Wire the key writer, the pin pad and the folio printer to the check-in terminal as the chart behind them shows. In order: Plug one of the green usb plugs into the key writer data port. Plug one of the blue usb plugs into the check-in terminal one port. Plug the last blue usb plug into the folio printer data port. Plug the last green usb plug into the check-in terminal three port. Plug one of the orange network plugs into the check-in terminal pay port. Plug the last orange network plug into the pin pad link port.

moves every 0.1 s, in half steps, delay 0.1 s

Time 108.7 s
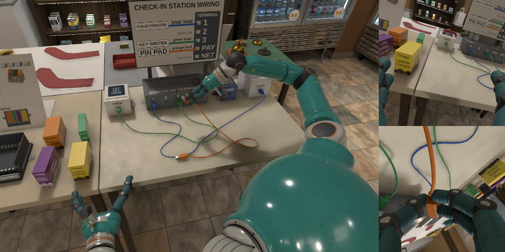C542 R502643449426567491464450421006t500475650i512495638m488500640e618625456 L442645343476511596594479526126t500575645i512426647m488426647e489669226

R506510538472520518500
R509514535471520516500
R510516530473520515500
R509520529474522517500
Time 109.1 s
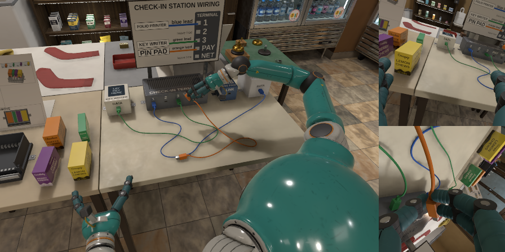C542 R503645457417555491461431439006t500475650i512495638m488500640e625628455 L442645343476511596594480526126t500575645i512426647m488426647e489669226

R509524527472522518500
R510526524472520518500e530506490
R511530522474520517500e530506490
R513532519473522515500
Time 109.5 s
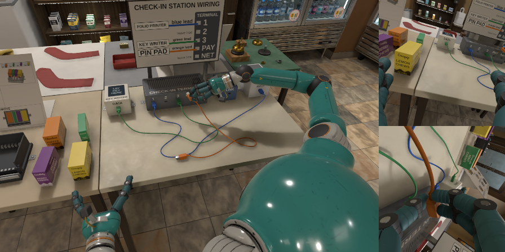C542 R505649462410544494463417458006t500475650i512495638m488500640e631630453 L442645343476510596594480526126t500575645i512426647m488426647e489669226

R514534517471522516500
R514532517472520518500
R513538515472520518500
R511534513475520514500
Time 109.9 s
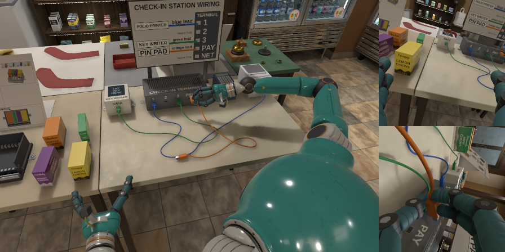C542 R508657467405530502470406484006t500475650i512495638m488500640e637633451 L442645343476510596594480526126t500575645i512426647m488426647e489669226

R507520508484512509500
R503506501
hold
hold
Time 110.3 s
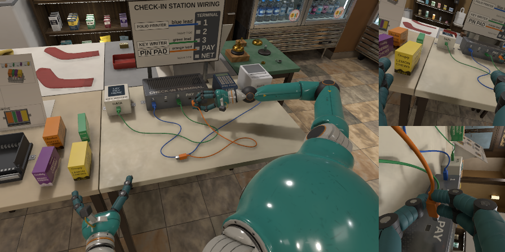C542 R509661468403525506475403495006t500475650i512495638m488500640e638633450 L442645343476511596594480526126t500575645i512426647m488426647e489669226

hold
R491516518499500496500
R488530533498500494500
R492524526
